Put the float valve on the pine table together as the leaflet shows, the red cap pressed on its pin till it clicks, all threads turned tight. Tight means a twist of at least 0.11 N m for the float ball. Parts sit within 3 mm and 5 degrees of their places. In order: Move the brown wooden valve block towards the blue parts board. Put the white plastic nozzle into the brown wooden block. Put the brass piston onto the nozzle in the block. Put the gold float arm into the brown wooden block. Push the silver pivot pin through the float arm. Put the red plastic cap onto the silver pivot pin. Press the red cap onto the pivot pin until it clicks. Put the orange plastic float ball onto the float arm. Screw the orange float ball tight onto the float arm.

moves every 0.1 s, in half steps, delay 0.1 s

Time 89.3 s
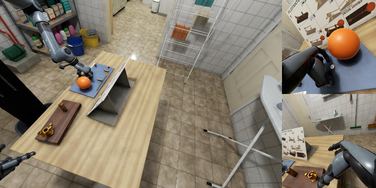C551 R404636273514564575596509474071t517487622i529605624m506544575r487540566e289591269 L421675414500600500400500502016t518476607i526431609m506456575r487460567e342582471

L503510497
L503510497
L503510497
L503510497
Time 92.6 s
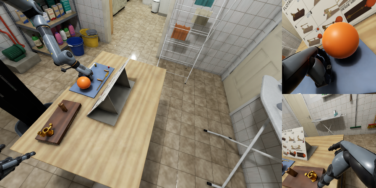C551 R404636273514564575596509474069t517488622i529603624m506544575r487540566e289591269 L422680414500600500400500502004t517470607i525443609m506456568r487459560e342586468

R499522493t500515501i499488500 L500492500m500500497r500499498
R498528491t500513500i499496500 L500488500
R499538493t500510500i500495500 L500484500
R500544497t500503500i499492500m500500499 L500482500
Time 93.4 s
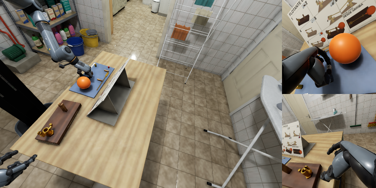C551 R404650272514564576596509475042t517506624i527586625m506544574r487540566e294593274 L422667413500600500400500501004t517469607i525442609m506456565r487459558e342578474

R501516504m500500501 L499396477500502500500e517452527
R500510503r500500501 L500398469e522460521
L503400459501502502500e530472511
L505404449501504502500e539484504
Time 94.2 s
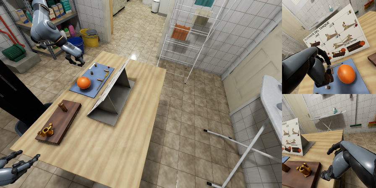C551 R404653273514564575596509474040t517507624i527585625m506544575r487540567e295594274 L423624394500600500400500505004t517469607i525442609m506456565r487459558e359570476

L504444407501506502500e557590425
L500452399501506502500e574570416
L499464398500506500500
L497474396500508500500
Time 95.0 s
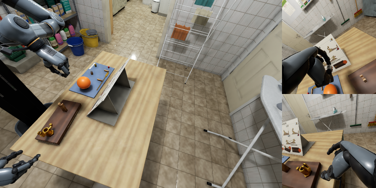C551 R404653273514564575596509474040t517507624i527585625m506544575r487540567e295594274 L421610350500600501401500514004t517469607i525442609m506456565r487459558e387592436

L476526398497508500500e521516415
L473536404498508501500e515512420
L472546409500506500500e503512428
L469556414497506500500e494512435
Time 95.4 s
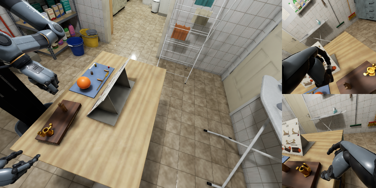C551 R404653273514564575596509474040t517507624i527585625m506544575r487540567e295594274 L416617328500600501402500520004t517469607i525442609m506456565r487459558e390595417

L468568423497506500500t502496499i500504498r500499500
L470576432497506500500
L476578445497504500500
L480578460497504500500
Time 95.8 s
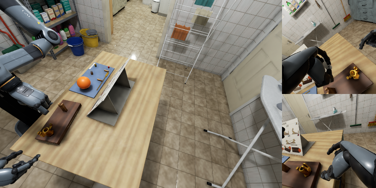C551 R404653273514564575596509474040t517507624i527585625m506544575r487540567e295594274 L409632311500600501403500525004t517469608i525442609m506456565r487458558e387598406

L486572473e489508483
L492564484
L496554493
L497544497
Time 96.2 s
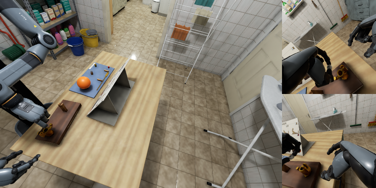C551 R404653273514564575596509474040t517507624i527585625m506544575r487540567e295594274 L406646305501600500403501526004t518469608i525442609m506456565r487458558e384600403

L499530498500500500500
L500518500
L500510500
hold
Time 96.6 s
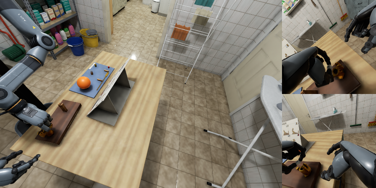C551 R404653273514564575596509474040t517507624i527585625m506544575r487540567e295594274 L406652305501600500403500526004t518469608i525442609m506456565r487458558e383600402

hold
hold
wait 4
L498504501
L498510501
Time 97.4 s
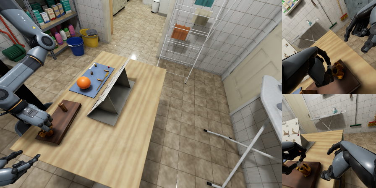C551 R404653273514564575596509474040t517507624i527585625m506544575r487540567e295594274 L406653305501600500403501526004t518469608i525442609m506456565r487458558e383600402

L496512501
L496510501
L497510500
L497510500
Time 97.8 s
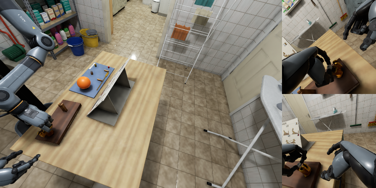C551 R404653273514564575596509474040t517507624i527585625m506544575r487540567e295594274 L405655305501600500403501526004t518469608i525442609m506456565r487458558e382601402

L498510501
L498510501
L500510500
L500510500
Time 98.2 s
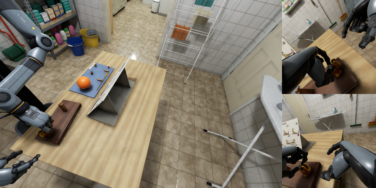C551 R404653273514564575596509474040t517507624i527585625m506544575r487540567e295594274 L405658305501600500403500526004t518469608i525442609m506456565r487458558e382601402

L501510502
L501510502
hold
L500500500
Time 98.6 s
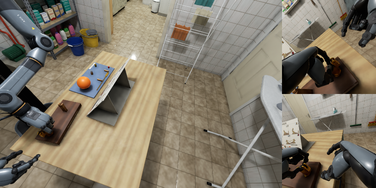C551 R404653273514564575596509474040t517507624i527585625m506544575r487540567e295594274 L405659305501600500403501526004t518469608i525442609m506456565r487458558e381601402

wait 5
L498500501t501497499
Lt500499499i500501499
Lt500501500i500499500
L500500500t500501500
Lt500502500i500498500
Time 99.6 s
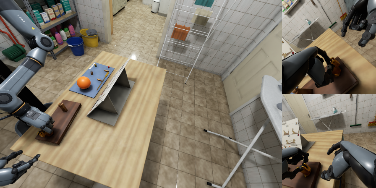C551 R404653273514564575596509474040t517507624i527585625m506544575r487540567e295594274 L405659305501600500403501526005t517470608i525441609m506456565r487458558e381601402

Lt500503500i500497500
Lt500506502i501494500m500500501r500500501
Lt500504500i500494500m500500505r500501504
Lm500500506r500502506
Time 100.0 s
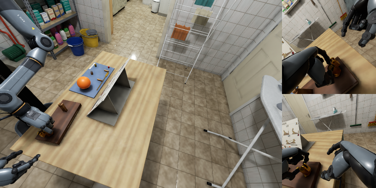C551 R404653273514564575596509474040t517507624i527585625m506544575r487540567e295594274 L405659305501600500403501526012t517475608i526436609m506456566r487458559e381601402

Lm500500506r500502506
Lt500499500m500500505r500501505
L500492500t500498500m500500504
L500482500
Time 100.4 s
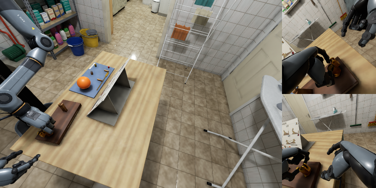C551 R404653273514564575596509474040t517507624i527585625m506544575r487540567e295594274 L405659305501600500403500526013t517475608i526434609m506456574r487460566e381601402

L500472500t500498500
L500462503500502500500t500502500i500497500
L501446514507508502500
L505434532517514504500t500503500
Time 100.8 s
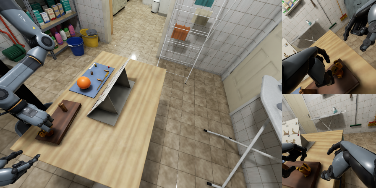C551 R404653273514564575596509474040t517507624i527585625m506544575r487540567e295594274 L405650306500600502404499529014t517475608i526432609m506456575r487460566e383600404

L511440551525522508500
L512456565530528511500e539474535
L514468574533532515500
L517476577534536516500
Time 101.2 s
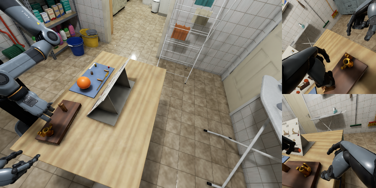C551 R404653273514564575596509474040t517507624i527585625m506544575r487540567e295594274 L408640320495597523412485545016t517477608i526431609m506456575r487460566e390596412

L514484577534536516500
L514488577531536516500
L513490579530538517500
L513494579529538520500
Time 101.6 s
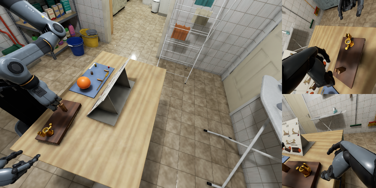C551 R404653273514564575596509474040t517507624i527585625m506544575r487540567e295594274 L411637338494589546430464562016t517477608i526431609m506456575r487460566e396590422

L513498579528538521500
L513500579525538521500
L513500579523538522500e515460547
L513502579523540522500
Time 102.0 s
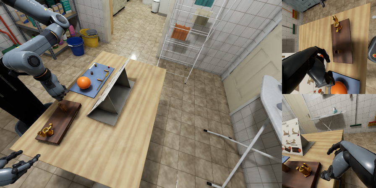C551 R404653273514564575596509474040t517507624i527585625m506544575r487540567e295594274 L414636356498577563457442569016t517477608i526431609m506456575r487460566e399582432

L513502579522540523500
L512504581517538524500
L511506579516538526500
L512508581516538526500
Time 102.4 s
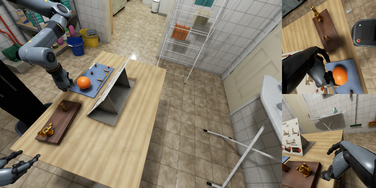C551 R404653273514564575596509474040t517507624i527585625m506544575r487540567e295594274 L417637374506568573490427568016t517477608i526431609m506456575r487460566e400574442

L513508579514538527500
L512510581513540528500
L513512582511538530500
L513512582508538529500
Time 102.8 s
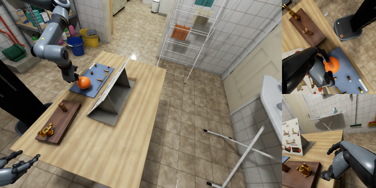C551 R404653273514564575596509474040t517507624i527585625m506544575r487540567e295594274 L420639392515562577525423558016t517477608i526431609m506456575r487460566e399566450

L512514584507538531500
L512514581505538532500
L513516582505536532500
L513518582503536532500
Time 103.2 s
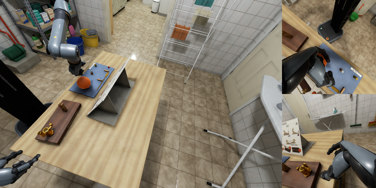C551 R404653273514564575596509474040t517507624i527585625m506544575r487540567e295594274 L423642410522563574558430542016t517477608i526431609m506456575r487460566e397559456

L513522582501536533500
L514522584499536534500
L514526584498534535500
L515530581497534534500
